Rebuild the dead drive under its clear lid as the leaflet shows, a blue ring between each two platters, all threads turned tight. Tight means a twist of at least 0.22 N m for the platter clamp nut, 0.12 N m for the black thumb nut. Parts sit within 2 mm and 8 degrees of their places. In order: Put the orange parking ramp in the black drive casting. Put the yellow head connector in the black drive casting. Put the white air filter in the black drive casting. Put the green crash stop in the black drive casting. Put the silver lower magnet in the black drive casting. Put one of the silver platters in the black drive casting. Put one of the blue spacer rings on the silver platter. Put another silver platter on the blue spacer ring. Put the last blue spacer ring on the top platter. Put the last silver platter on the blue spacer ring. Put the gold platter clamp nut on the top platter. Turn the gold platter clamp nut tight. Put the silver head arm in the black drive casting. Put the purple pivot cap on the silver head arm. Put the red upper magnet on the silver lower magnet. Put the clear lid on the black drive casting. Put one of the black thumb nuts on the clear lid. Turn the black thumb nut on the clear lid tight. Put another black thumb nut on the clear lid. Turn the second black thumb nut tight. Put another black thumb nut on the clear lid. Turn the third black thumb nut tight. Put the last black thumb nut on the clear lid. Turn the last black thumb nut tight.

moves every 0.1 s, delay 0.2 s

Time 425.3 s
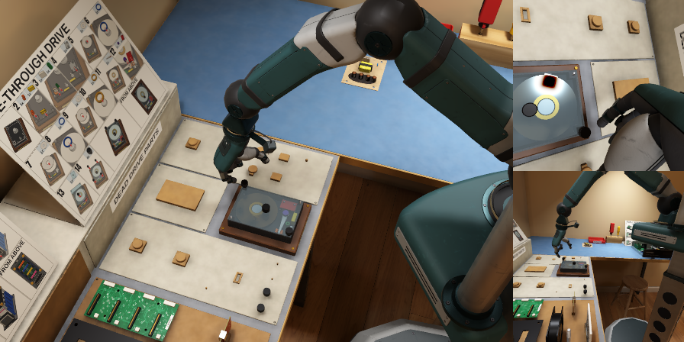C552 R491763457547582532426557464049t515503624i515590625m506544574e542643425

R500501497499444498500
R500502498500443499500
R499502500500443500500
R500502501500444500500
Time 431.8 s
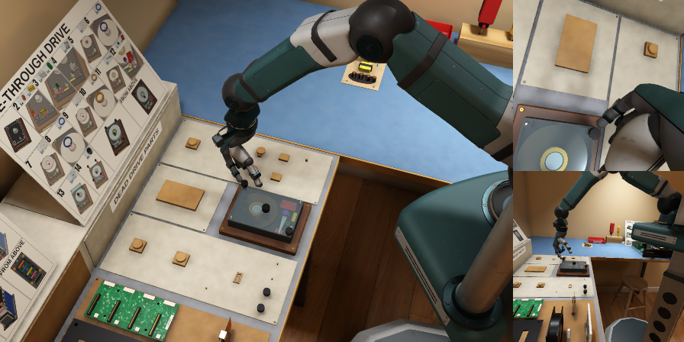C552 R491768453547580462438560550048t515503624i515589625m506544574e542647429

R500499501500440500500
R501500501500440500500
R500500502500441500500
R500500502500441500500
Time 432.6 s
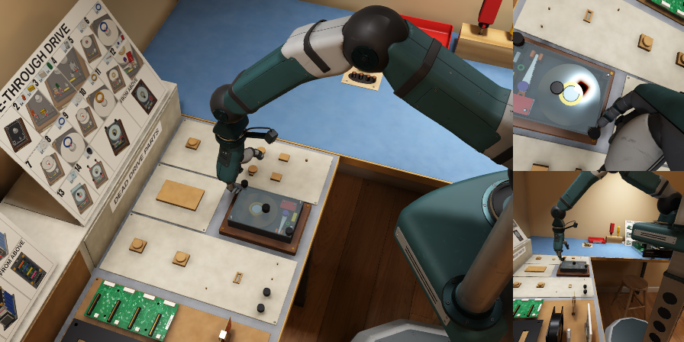C552 R491767458532580551457560433049t515503624i515591625m506544574e540646424

R499500500500441500500
R498499499500441499500
R498499499500440499500
R499500499500444500500
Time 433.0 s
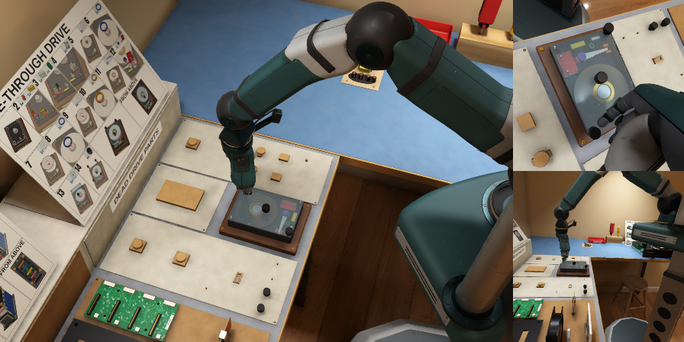C552 R488768458483580558522560423049t515503624i515591625m506544574e542643423

R500500499500464500500
R500500500500486500500
hold
R500500500500500500500
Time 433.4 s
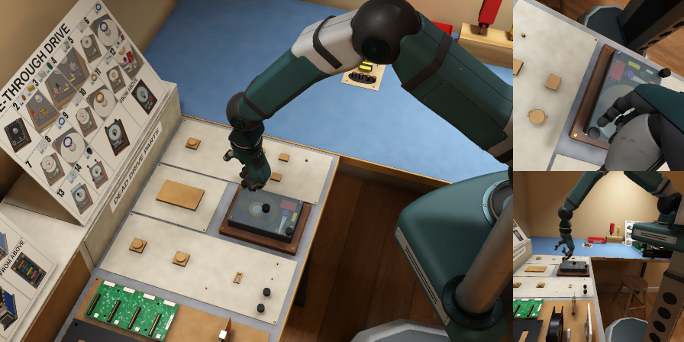C552 R487767457452580537563560451049t515503624i515591625m506544574e543641423

R500500500
R499500500
R496500503
R494500505500504500500
R497500506500524500500
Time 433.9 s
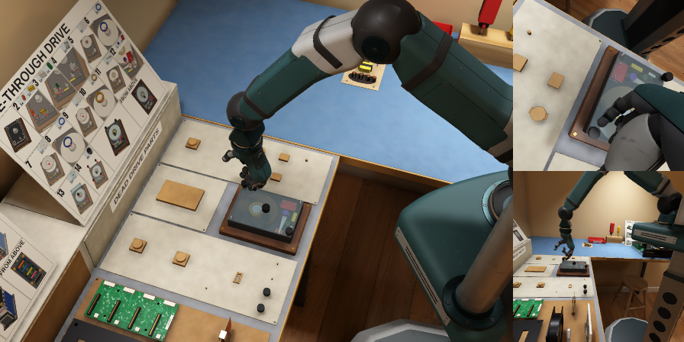C552 R486768457452580536564560452049t515503624i515591625m506544574e543642424

R501499505500545500500
R504500504500557500500i500497501
R504500503501560501500i499496501
R505500502501560501500i499495501
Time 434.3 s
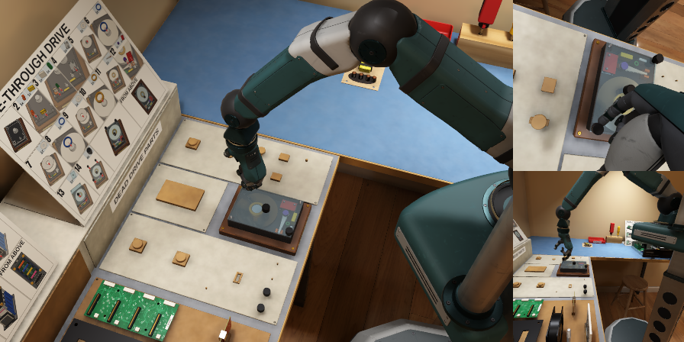C552 R487767460471580552539560430050t515503624i516593625m506544574e541644424

R506500501500560500500i499494500
R506500500500560500500
R505500499500561500500i499493500
R504500498501561501500
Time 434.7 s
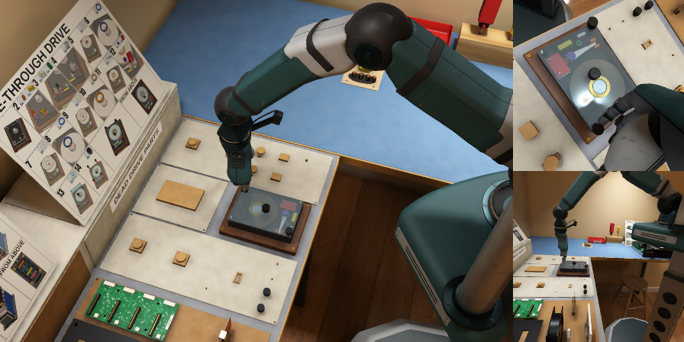C552 R491767460520580557474560424050t515503624i515593625m506544574e541646425

R504500497501560501500i499493501
R503500496500560500500i499492501
R503499495500561500500i500492501
R502500495500561500500
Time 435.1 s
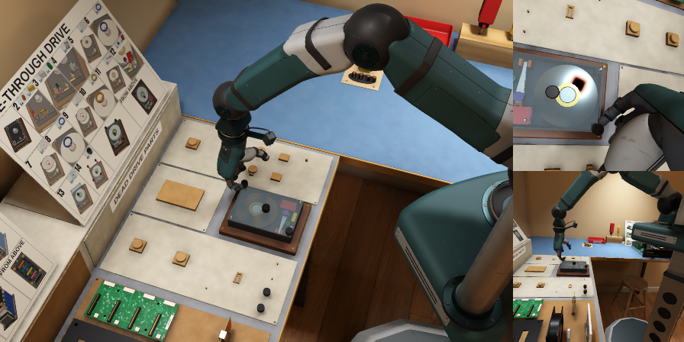C552 R494768457556580523426560469050t515503624i515593625m506544574e541647427

R501500495500560500500i500492501
R500500495500560500500i500491500
R499500495500561500500
R498500495500560500500
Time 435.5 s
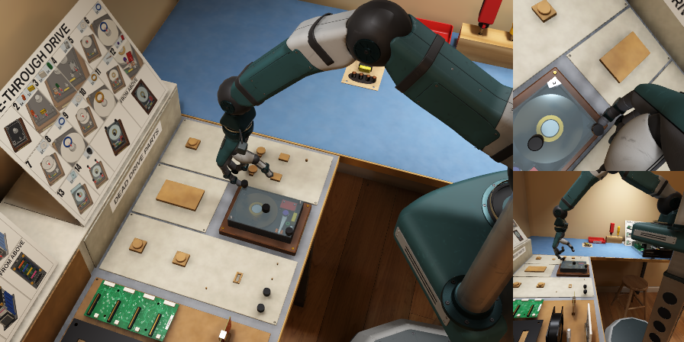C552 R493768453554580474428560535049t515503624i515592625m506544574e543646429

R498499496500560500500i499491501
R497499497500560500500
R496499498500560500500
R496500498499561499500
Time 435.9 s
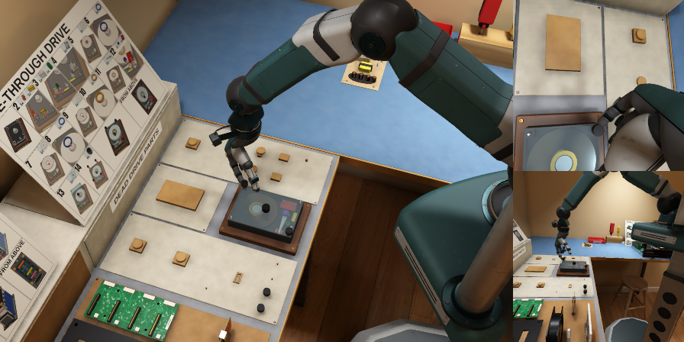C552 R490767450516580442478560577049t515503624i515592625m506544574e544643429

R496500499499561499500i499490500
R496500500500560499500
R496500501500560500500
R497500502500560500500
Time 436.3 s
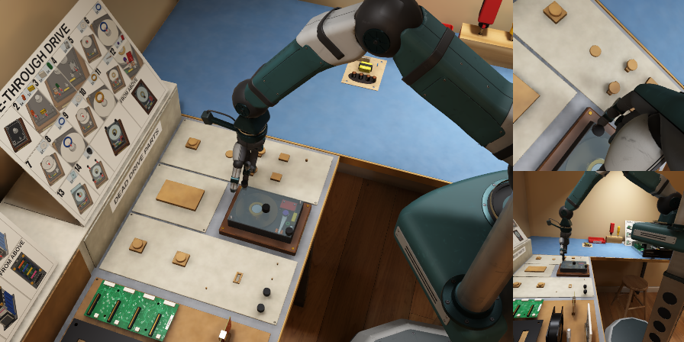C552 R486767451467580450543560567049t515503624i515591625m506544574e545641427

R497500503500560499500i499489501
R498500503500560499500
R499500503500557500500
R502500501500537500500i499489500
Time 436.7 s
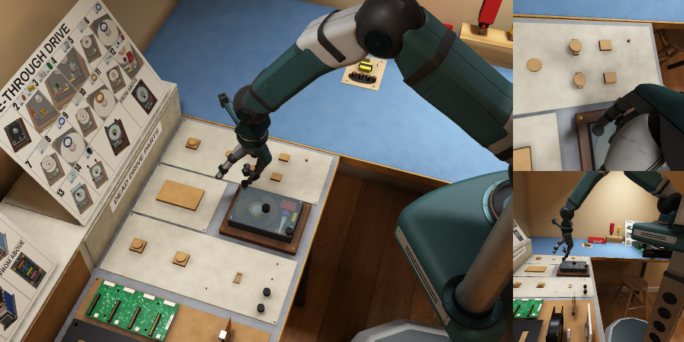C552 R484767455441580490579560513049t515503624i515591625m506544574e544641425

R505500499500512500500
R504500498500480501500i500491500
R501500499500456501500i501495500
R500500499500443500500i501497500
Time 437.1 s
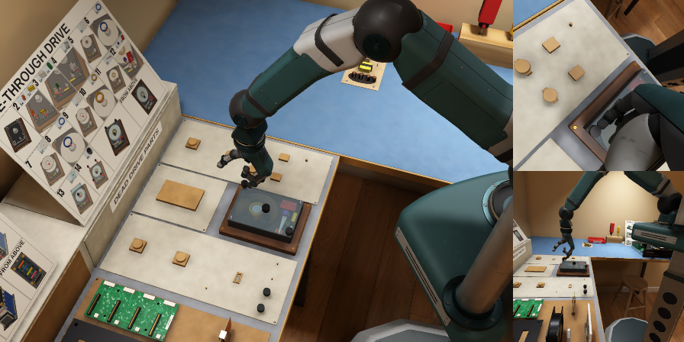C552 R486768456442580513578560482046t515503624i514585625m506544574e544640424

R500499499500441500500i501499500
R500499499500440500500i502500500
R500500499500440501500i502501500
R501501499500440501500i501502500
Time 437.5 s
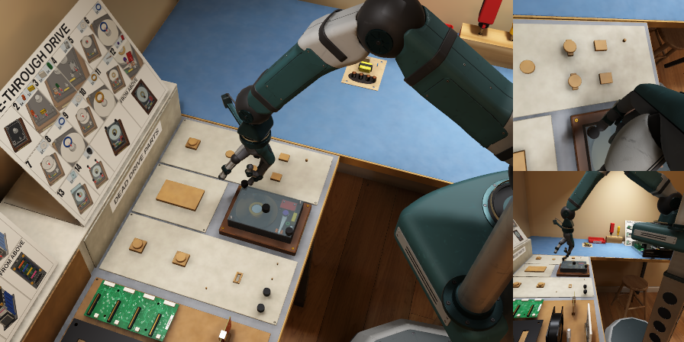C552 R486767453449580468568560542046t515503624i514585625m506544574e545641427

R502500499500441500500
R502500500500441500500i500502500
R502500500500441500500i500503500
R502500500500440500500
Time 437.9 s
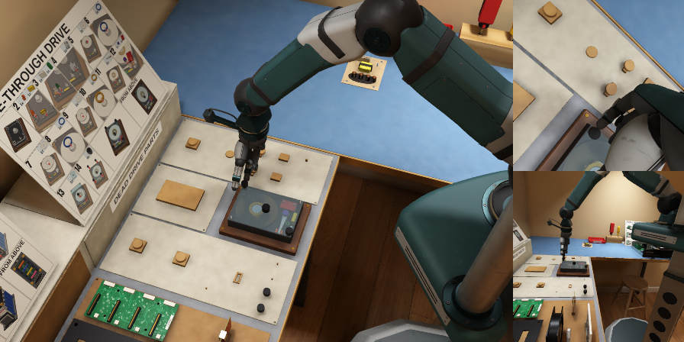C552 R488768452490580441514560579047t515503624i515587625m506544574e545643429

R502500500500440500500
R501500501500440500500i500501500
R501500501500441500500
R501499501500440500500
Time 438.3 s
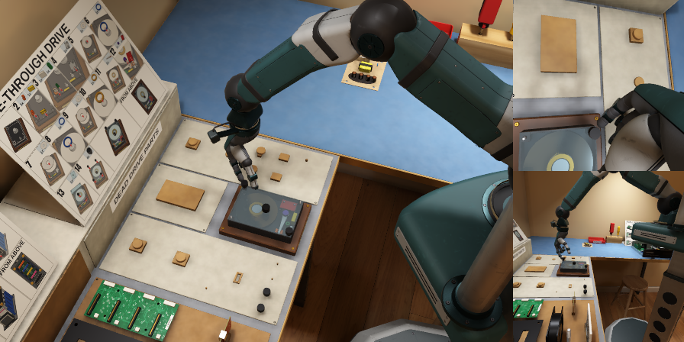C552 R491768453538580453450560562048t515503624i515589625m506544574e543647430

R501499502500440500500
R501500502500441500500
R501500502500441500500
R500500501500441500500
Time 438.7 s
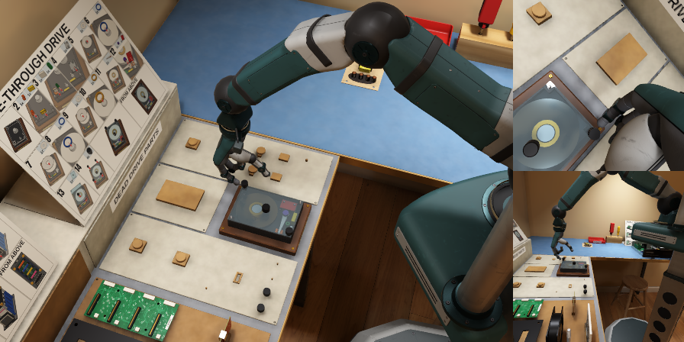C552 R492767455560580497420560503048t515503624i515590625m506544574e541648428

R499500501500441500500
R499500501500440500500
R499500502500441500500
R499500501500440500500
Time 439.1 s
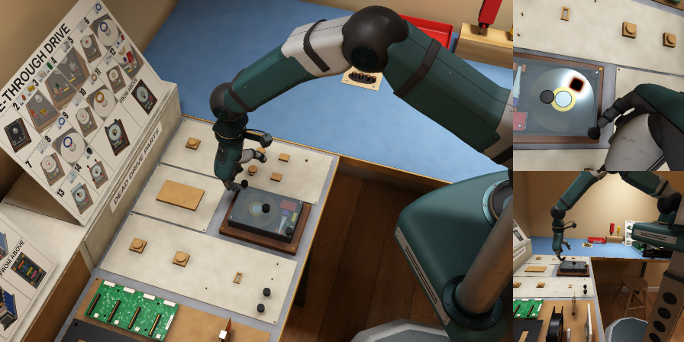C552 R491768457542580543444560443048t515503624i515590625m506544574e540647425

R499500500500440500500
R499500499500440500500
R498499500500441500500
R498499500500441500500
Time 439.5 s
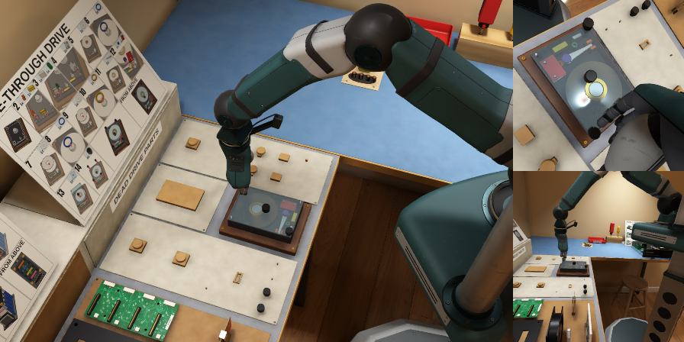C552 R489768458495580560506560420048t515503624i515590625m506544574e541644423

R499500499500445499500
R499500499500464500500
R500500500500486500500
hold
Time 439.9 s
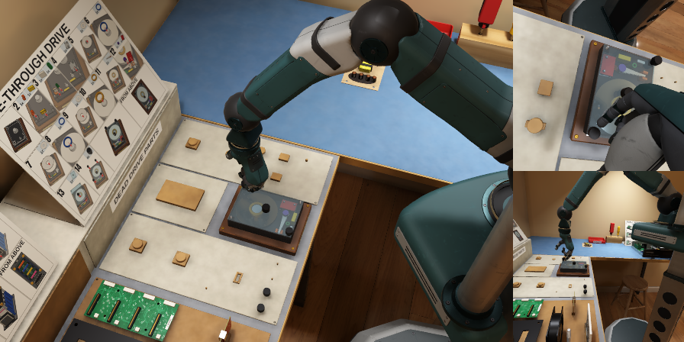C552 R487768457454580539561560448048t515503624i515590625m506544574e543641423

hold
R496500503
R494500505500504500500
R497500506500524500500
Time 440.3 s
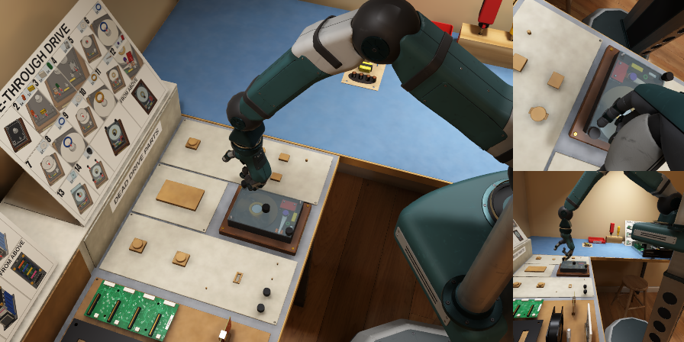C552 R486768457452580537563560452048t515503624i515590625m506544574e543642424

R501499505500545500500
R503500504500557500500
R504501503500560500500i499496500
R505500502501560501500
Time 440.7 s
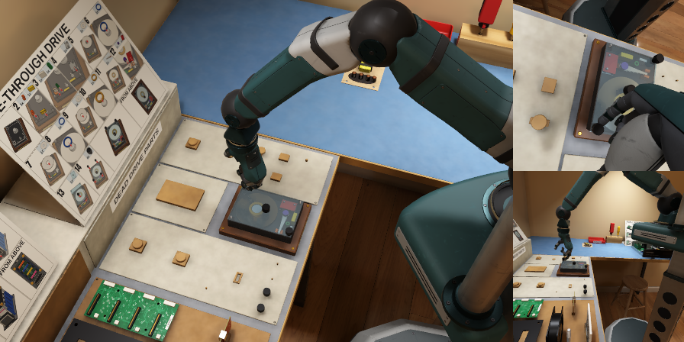C552 R487767460471580552539560430050t515503624i516593625m506544574e541644424

R505500501501560501500i499495500
R505500500501561501500i499495501
R505500499500560500500i499494501
R505500497500561500500i499493501
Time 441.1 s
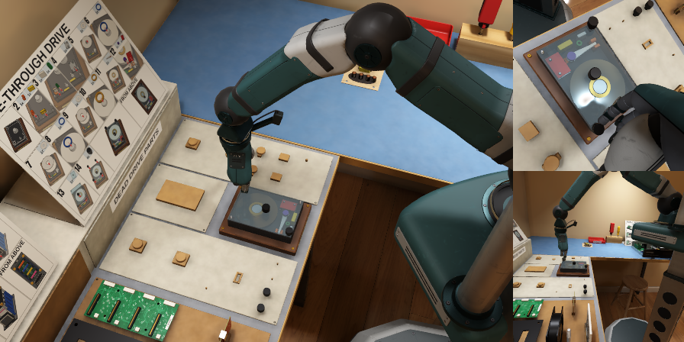C552 R491768460520580557474560424050t515503624i516593625m506544574e541646425

R504500497500561500500
R503500496501560501500i499492501
R503500496500560501500
R502500495500561500500
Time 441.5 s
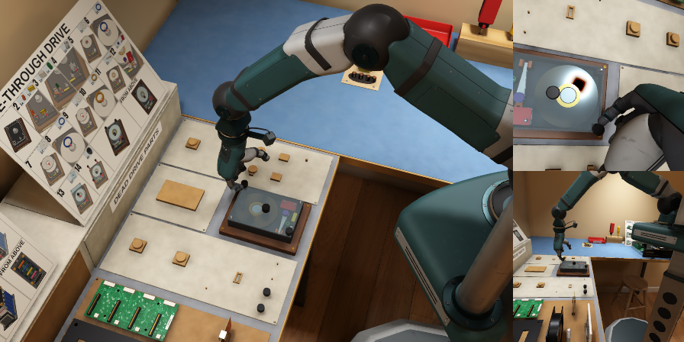C552 R494768457556580523427560469050t515503624i515593625m506544574e541647427

R501500495500561500500i499492500
R500500495500561500500
R499500495500560500500i499492500
R498500495500560500500i499492500
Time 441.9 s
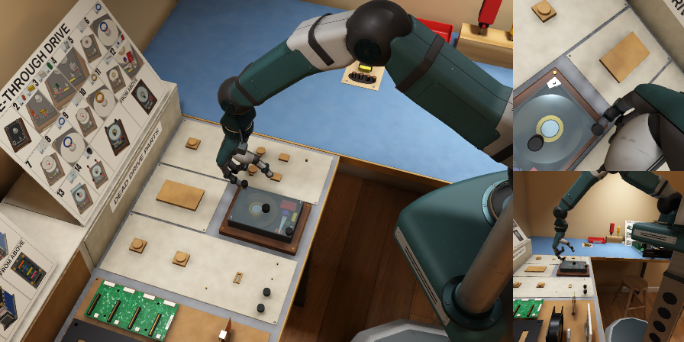C552 R493768453554580474428560535049t515503624i515592625m506544574e543646429

R497500496500561500500
R497499497499560499500i500491501
R496499498499560499500
R496500498500560500500
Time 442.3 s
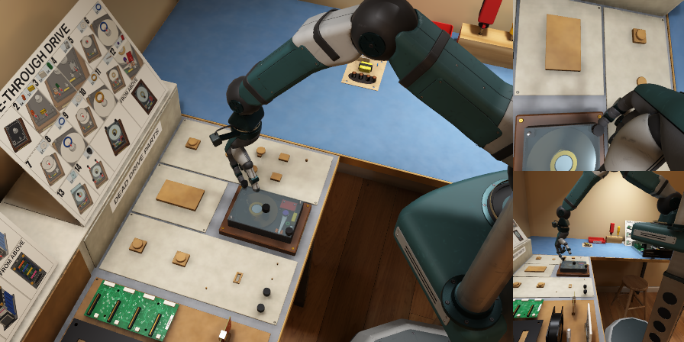C552 R490768450516580442478560577049t515503624i514591625m506544574e544643429

R496500499500561500500
R496500500500561499500
R496500501499560499500i500490500
R496500502500560500500
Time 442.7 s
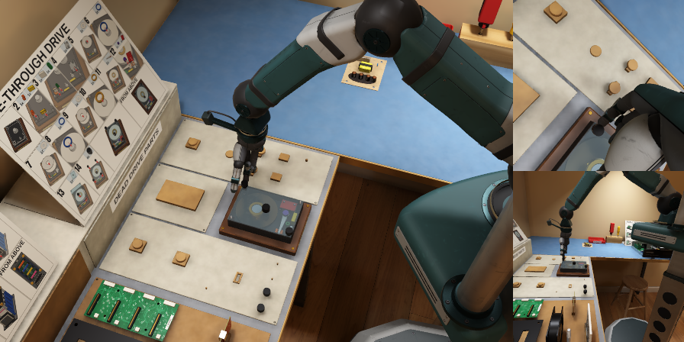C552 R486767451467580450543560567049t515503624i515592625m506544574e545641427

R496500503500560500500i500489500
R497500504500560500500i500489501
R498500505500556500500
R502499502500537500500i500489501
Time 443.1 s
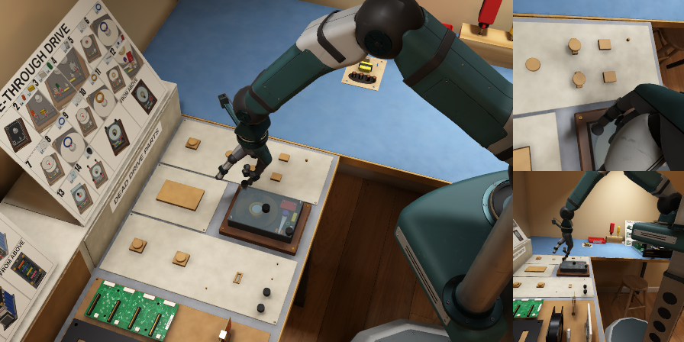C552 R484768454441580491579560512049t515503624i515591625m506544574e544641425

R505499499500512500500
R504500498500480501500
R502500498500456501500
R500500499500443500500i500496500
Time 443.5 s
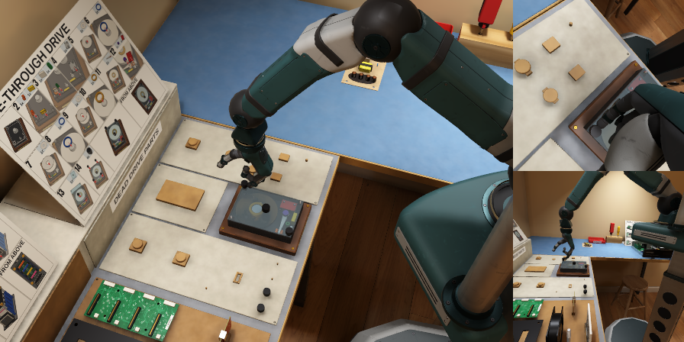C552 R486768456442580514578560482046t515503624i515586626m506544574e544641425

R500500499500441500500i501498500
R500500499500440500500i501500500
R500500499500440501500i501500500
R501500499500440500500i501501500
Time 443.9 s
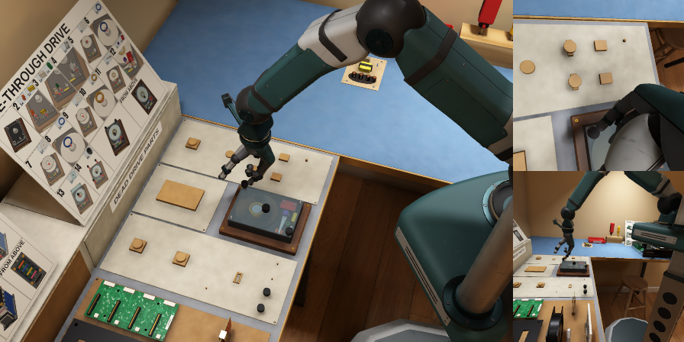C552 R486768453449580468568560542046t515503624i514585626m506544574e545641427

R501500499500441500500i501501500
R502500499500441500500i501502500
R502500500500440500500i500502499
R502500500500440501500i500503499
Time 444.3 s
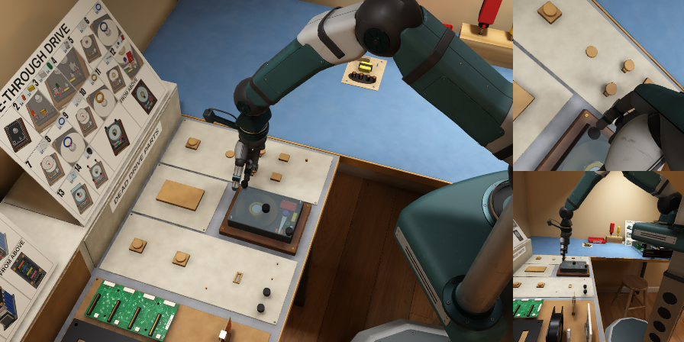C552 R488768452490580441514560579047t515503624i515587626m506544574e544644429

R502500500500440500500i500503500
R502500501500441500500
R501500502500441500500
R501499502500441500500
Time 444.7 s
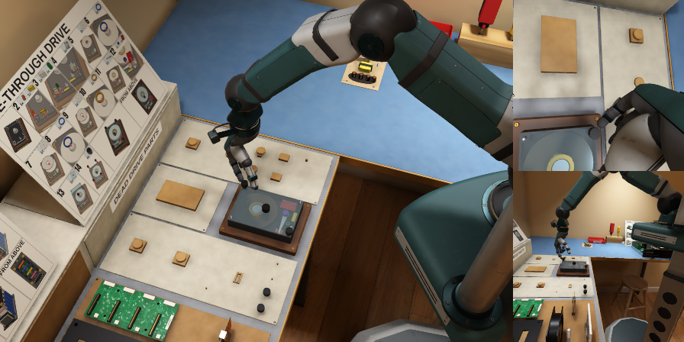C552 R491768452538580453450560562049t515503624i516590625m506544574e543647430

R501499501500441500500
R500500501500441500500
R500501501500440500500
R500500502500440500500
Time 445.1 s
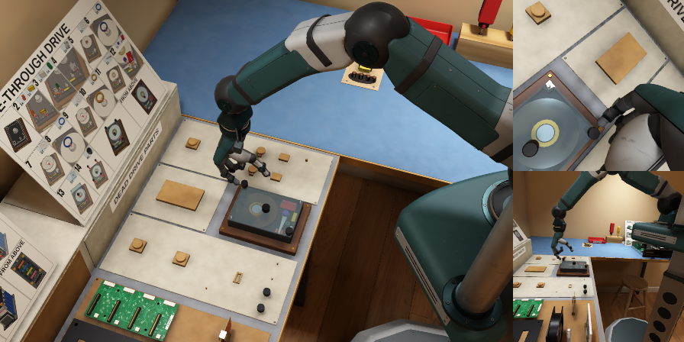C552 R492768455560580497420560504049t515503624i516590626m506544574e541648428

R500500501500440500500
R500500501500441500500
R499500501500441500500
R499499501500441500500
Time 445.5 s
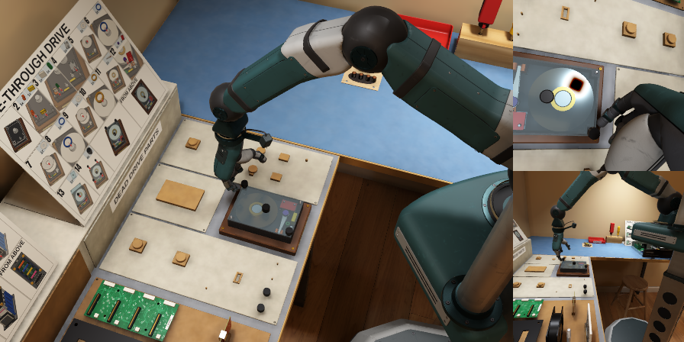C552 R491768457542580543444560443049t515503624i516590626m506544574e540647425

R498499501500441500500
R499500500500440500500
R499500500500440500500
R499500499500441500500
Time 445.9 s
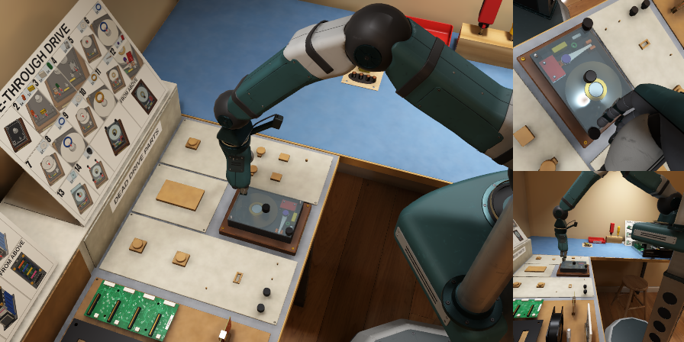C552 R489768458496580560505560420049t515503624i516590626m506544574e541644423

R499500499500445499500
R499499499500464500500
R499500500500485500500
hold
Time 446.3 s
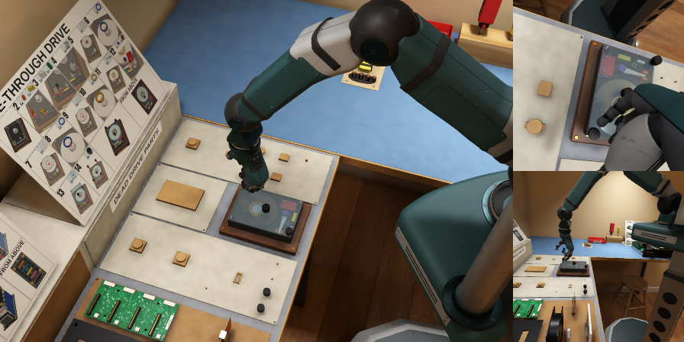C552 R487768457454580539561560448049t515503624i516590626m506544574e543641423

R500500500
R500499500
R497500503
R494500505500504500500
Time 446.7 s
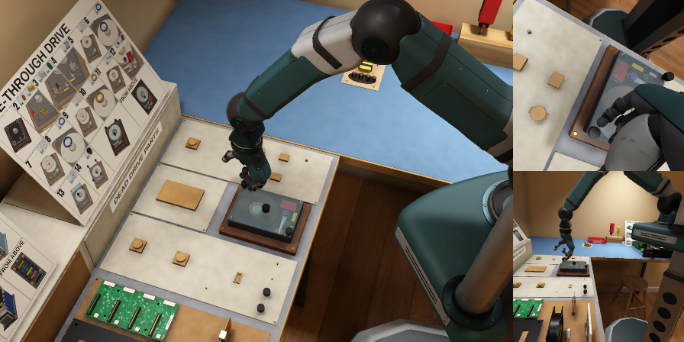C552 R486768457452580536564560452049t515503624i516590626m506544574e543641423

R497500506500524500500
R501499506500545500500i499499500
R503500504500557500500i499497500
R504501503500560500500i499496500
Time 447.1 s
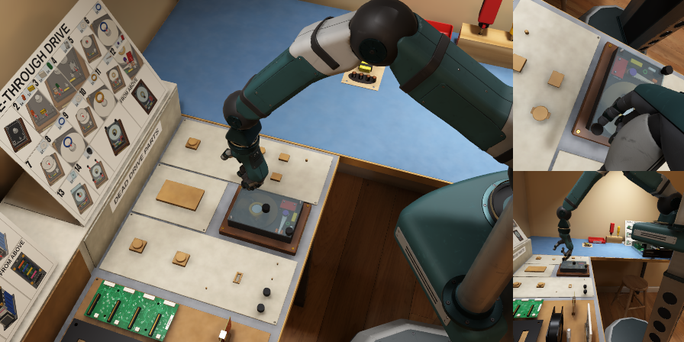C552 R486768459461580546552560439050t515503624i516593625m506544574e542643424

R505500501501561501500i499495500
R505500501501561501500i499495500
R505500500501560501500i499495500
R505500499500560500500i499494501
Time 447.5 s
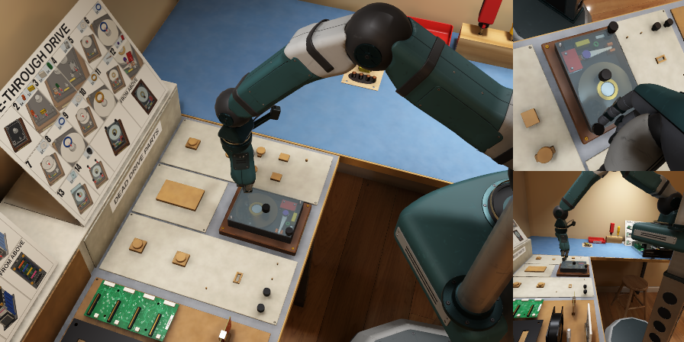C552 R490768460508580560490560421050t515503624i515593625m506544574e541646425

R505500498500560500500
R504500497500561500500i499493501
R503500496500561501500
R503500495500561500500i499492501
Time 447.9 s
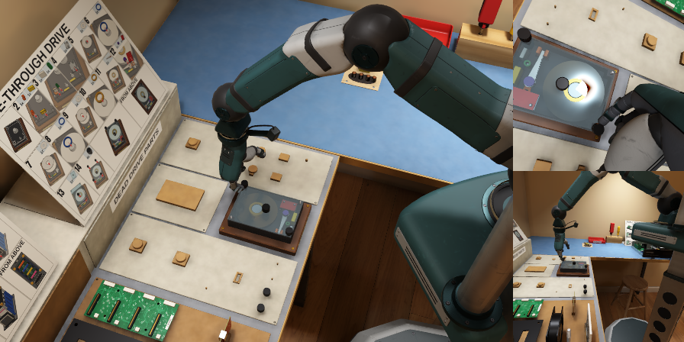C552 R493768458550580534435560454050t515503624i515593625m506544574e541647427

R502500495500560500500
R501500495500560500500i500492501
R500500495500560500500
R499500495500560500500i500491500
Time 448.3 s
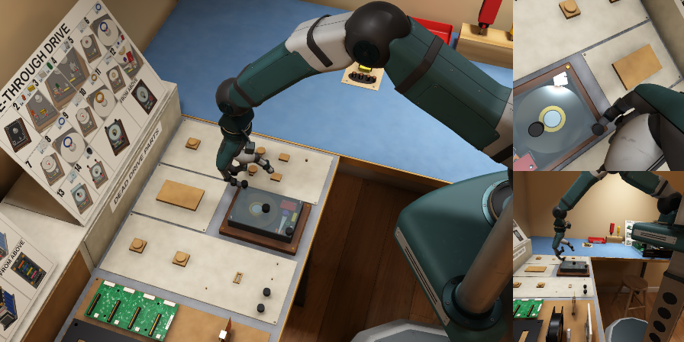C552 R494768454558580486422560519049t515503624i515592625m506544574e542647429

R498500495500561500500
R498500496500561500500
R497500497500560500500
R496500498500561499500
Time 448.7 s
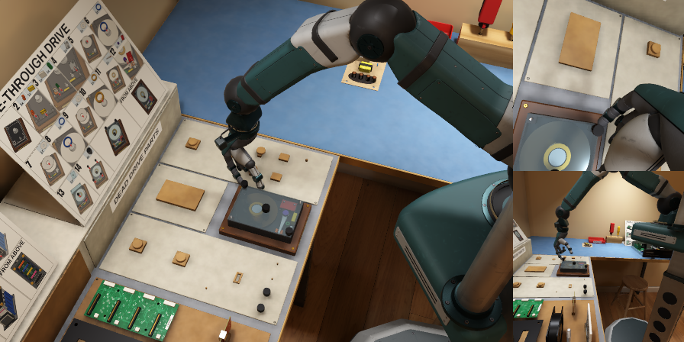C552 R491768451528580447462560571049t515503624i515591625m506544574e544644429

R496500498499561499500i500491501
R496500499500560499500
R496499500500560500500i500490501
R496500502500560500500
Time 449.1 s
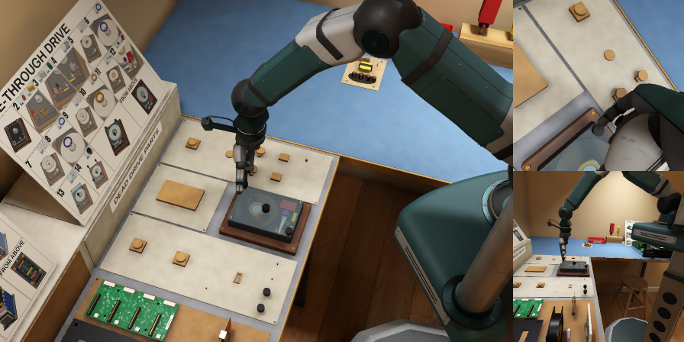C552 R487768451479580444528560575049t515503624i515592625m506544574e545642428

R496500502500560500500
R496500503500560499500i499489500
R497500504500561500500
R498500504500557500500i499489500
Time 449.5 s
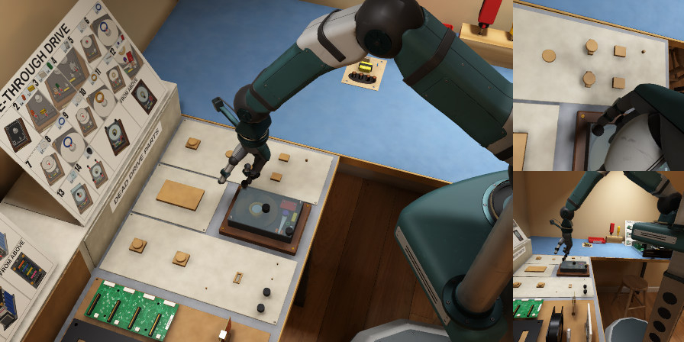C552 R484768454444580478574560529049t515503624i516592625m506544574e544641426

R502499501500537500500i499489500
R505499499500512500500
R504500499500480501500
R502500499500456501500
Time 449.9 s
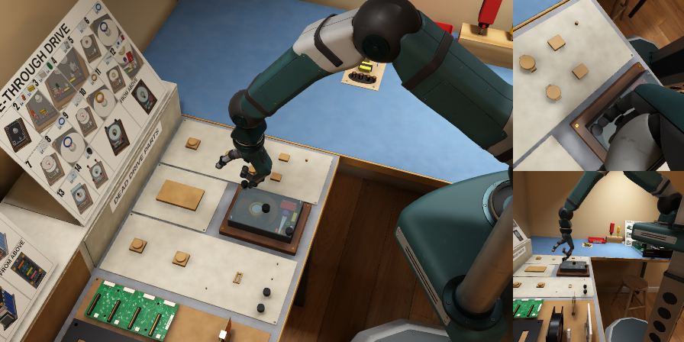C552 R485768456442580516577560479047t515503624i514588625m506544574e543641424

R500500499500443500500i501497501
R500500499500440500500i502499501
R500500499500440500500i502500501
R501500499500440500500i502500500
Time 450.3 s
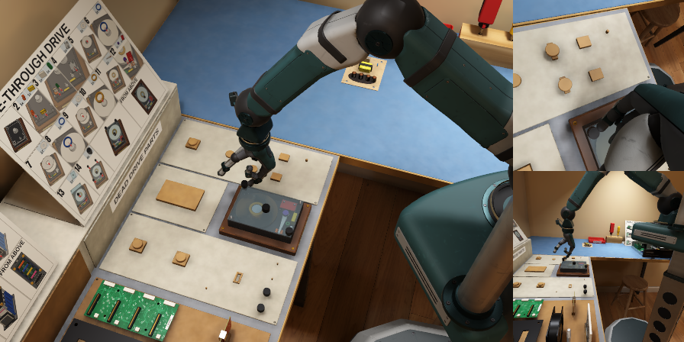C552 R486768454444580479575560527046t515503624i514584626m506544574e545641427

R501500499500441500500i501501500
R501500499500440501500i501502500
R501500499500440501500
R502500499500441500500i500503500
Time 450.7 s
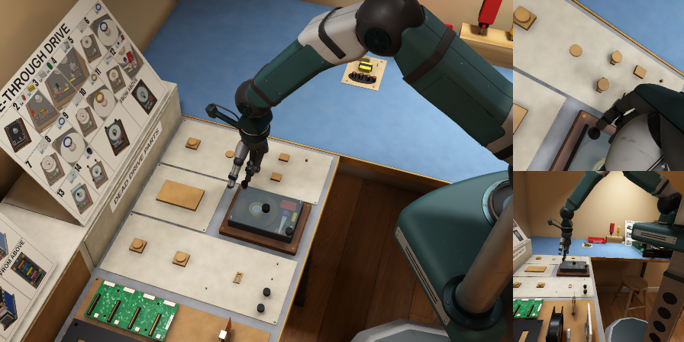C552 R488768452478580444530560574047t515503624i516586626m506544574e545643429

R502500500500441500500
R502500501500441500500i499502499
R502500501500440500500
R502500501500441500500
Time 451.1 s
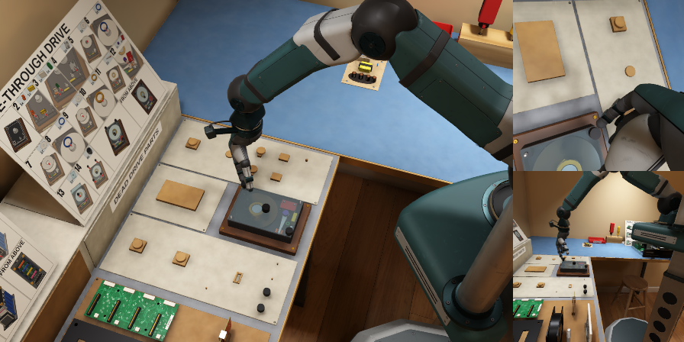C552 R490768452527580446464560571048t515503624i516589626m506544574e543646430

R501499501500441500500i500501500
R501499502500441500500
R500500502500441500500
R500501501500440500500
